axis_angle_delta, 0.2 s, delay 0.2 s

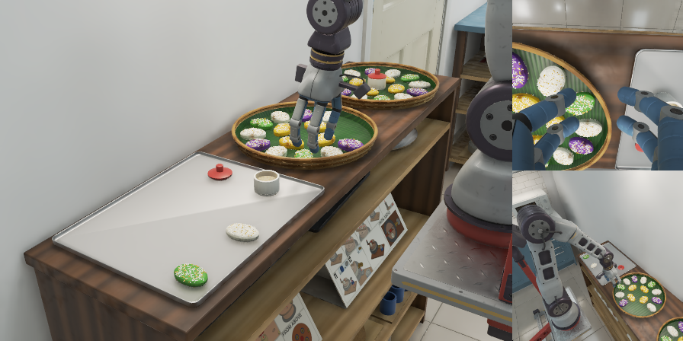R 627 8 80, 15 0 -99, -6 100 -1, 45, tips 18 -31 147, 18 30 147, -18 30 146, -18 -30 146. Camera 139 914 544, 50 -73 -46, -83 -56 -3

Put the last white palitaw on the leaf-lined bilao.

position: 0.3 10.5 -0.1; rotation: 0.17 -0.08 0.98 2.7; gripper: 4.5; thumb: 0.0 0.0 0.0; index: 0.0 0.0 0.0; middle: 0.0 0.0 0.0; ring: 0.0 0.0 0.0
